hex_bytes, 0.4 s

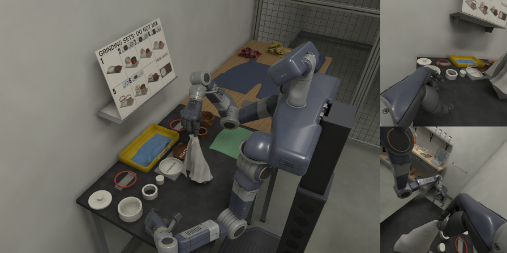R 25 848 1002, 4 97 -26, -39 -22 -89, 0, tips 15 31 124, 18 46 124, 7 44 67, -10 42 60, -21 41 54. L -97 1071 763, 29 64 71, 86 15 -49, 40, tips 15 -9 124, 15 -84 125, 7 -44 74, -10 -40 66, -21 -39 59. Base. Camera 1170, 0 63 78, 100 -1 0

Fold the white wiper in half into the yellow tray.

80C7D27F685389957EFFD800800800800800800800800800800800800800800800800800800800800800976800800800800800800800800800800800800800800800800800800
